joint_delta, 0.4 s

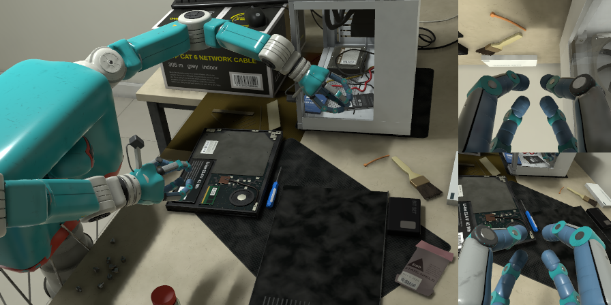R joints 126 52 -117 137 162 33 71, 388 29 216, 37 85 -37, 73 -51 -45, 26, tips 0 -19 123, 20 0 123, 0 20 123, -20 0 123. L joints 47 80 -37 98 56 -48 -6, 624 465 141, 78 2 -63, -45 71 -53, 20, tips 0 17 123, 16 0 123, 0 -17 123, -17 0 124. Torso joints 276. Camera 906 -751 936, -37 72 -59, 92 36 -14

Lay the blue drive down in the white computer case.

R500500500500500500500501i500500500m500500500r500500500 L465544503574577540435501i500500500m500500500r500500499
